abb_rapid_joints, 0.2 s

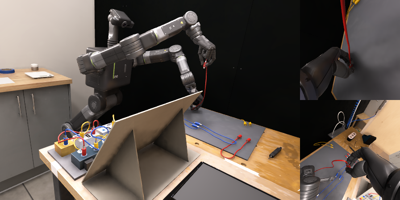R joints 115 6 -74 56 73 -87 54, 616 15 1203, 0 17 -99, 100 -2 0, 7, tips 15 35 124, 24 57 125, 6 58 124, -10 43 56, -22 42 51. L joints 111 20 -125 84 79 -81 95, 558 185 889, -23 16 -96, -80 -59 10, 6, tips 16 -36 123, 23 -57 124, 7 -58 126, -10 -40 61, -21 -40 55. Torso joints 257. Base. Camera 811 -949 1292, -43 84 -32, 87 48 8
T_ROB_R: MoveAbsJ [114.9,6.4,-73.7,56.1,73.1,-86.8,53.8], vmax, fine, tool0;
T_ROB_R: g_MoveTo 7.4;
T_ROB_R: Set_thumb [15.0,35.2,124.1];
T_ROB_R: Set_index [24.3,57.2,125.1];
T_ROB_R: Set_middle [6.2,58.0,124.4];
T_ROB_R: Set_ring [-9.9,42.9,56.1];
T_ROB_R: Set_little [-21.9,41.8,50.6];
T_ROB_L: MoveAbsJ [111.1,19.8,-124.6,84.1,79.0,-81.0,94.7], vmax, fine, tool0;
T_ROB_L: g_MoveTo 6.5;
T_ROB_L: Set_thumb [16.2,-35.7,123.2];
T_ROB_L: Set_index [23.0,-56.5,124.1];
T_ROB_L: Set_middle [6.8,-57.8,125.6];
T_ROB_L: Set_ring [-9.6,-40.4,60.9];
T_ROB_L: Set_little [-21.0,-39.8,55.1];
Set_torso [257.0];
Set_base [0.0,0.0,0.0];

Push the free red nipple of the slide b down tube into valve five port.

T_ROB_R: g_MoveTo 0.0;
T_ROB_R: Set_thumb [16.2,46.9,119.9];
T_ROB_R: Set_index [22.0,50.4,122.4];
T_ROB_R: Set_middle [5.7,52.6,121.7];
T_ROB_R: Set_ring [-10.0,42.7,56.0];
T_ROB_R: Set_little [-21.4,41.4,50.8];
T_ROB_L: g_MoveTo 0.0;
T_ROB_L: Set_thumb [15.2,-42.0,122.2];
T_ROB_L: Set_index [23.0,-54.9,124.1];
T_ROB_L: Set_middle [5.5,-51.0,122.6];
T_ROB_L: Set_ring [-9.6,-40.5,59.2];
T_ROB_L: Set_little [-21.0,-40.4,53.1];
